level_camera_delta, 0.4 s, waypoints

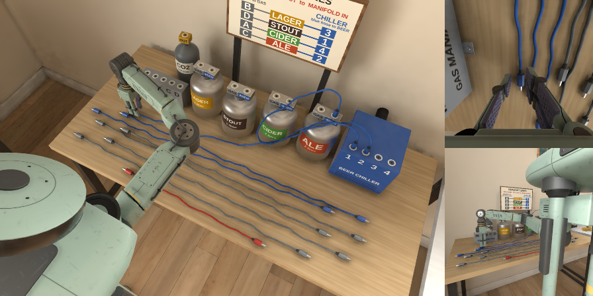R -344 1125 879, 0 100 0, -41 0 -91, 28. Base. Camera 1950, 1 85 52, 100 -1 0

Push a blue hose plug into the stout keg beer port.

R501512502500499500500
